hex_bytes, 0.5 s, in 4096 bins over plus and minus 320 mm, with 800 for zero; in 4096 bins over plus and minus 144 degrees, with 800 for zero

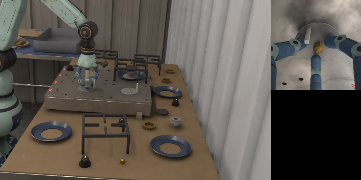R -184 555 1418, 0 100 1, -81 0 -58, 30, tips 0 -23 146, 21 11 146, -19 11 147. Base. Camera 659, 3 37 93, 100 -7 0

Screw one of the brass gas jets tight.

80B80A80B7FD8036D8CCD8008008007F68007FF800800800800800800
